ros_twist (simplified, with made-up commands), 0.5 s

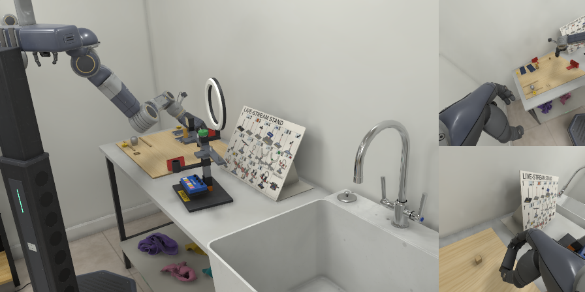R 560 -364 121, 34 0 -94, -2 -100 -1, 41, tips 15 17 124, 23 74 126, 6 74 125, -10 42 57, -22 41 51. L 347 329 493, -8 -16 -98, -91 42 0, 55, tips 15 -12 125, 24 -82 126, 6 -82 126, -10 -40 66, -21 -39 59. Base. Camera -1112 -1471 828, 80 48 -36, 49 -87 -8

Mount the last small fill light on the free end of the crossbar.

right_twist: {linear: {x: -0.057, y: 0.051, z: 0.067}, angular: {x: -0.01, y: 0.00, z: 0.69}}
right_gripper: {position: 0.027}
right_thumb: {thumb_x: 0.000, thumb_y: 0.000, thumb_z: 0.000}
right_index: {index_x: 0.000, index_y: 0.000, index_z: 0.000}
right_middle: {middle_x: 0.000, middle_y: 0.000, middle_z: 0.000}
right_ring: {ring_x: 0.000, ring_y: 0.000, ring_z: 0.000}
right_little: {little_x: 0.000, little_y: 0.000, little_z: 0.000}
left_twist: {linear: {x: 0.000, y: 0.000, z: 0.000}, angular: {x: 0.00, y: 0.00, z: 0.00}}
left_gripper: {position: 0.055}
left_thumb: {thumb_x: 0.000, thumb_y: 0.000, thumb_z: 0.000}
left_index: {index_x: 0.000, index_y: 0.000, index_z: 0.000}
left_middle: {middle_x: 0.000, middle_y: 0.000, middle_z: 0.000}
left_ring: {ring_x: 0.000, ring_y: 0.000, ring_z: 0.000}
left_little: {little_x: 0.000, little_y: 0.000, little_z: 0.000}
cmd_vel: {linear: {x: 0.000, y: 0.000}, angular: {z: 0.000}}
